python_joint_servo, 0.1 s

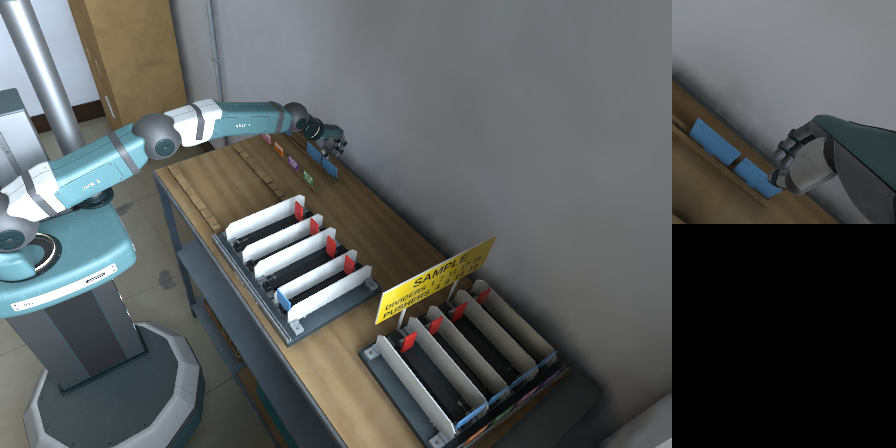R joints -91 68 38 28 0, 36 825 96, 0 16 -99, -1 99 16, 14, tips 15 32 124, 24 62 125, 6 62 125. Torso joints 589. Base. Camera 932 137 948, -54 44 -72, 57 82 7
arm.servo_j([-1.582, 1.186, 0.662, 0.488, 0.004])
arm.gripper.move(0.014)
arm.move_thumb(0.015, 0.032, 0.124)
arm.move_index(0.024, 0.062, 0.125)
arm.move_middle(0.006, 0.062, 0.125)
torso.move(0.589)
base.move(0.000, 0.000, 0.000)

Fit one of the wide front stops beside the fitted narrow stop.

arm.servo_j([-1.583, 1.195, 0.659, 0.486, -0.002])
arm.move_middle(0.006, 0.061, 0.125)
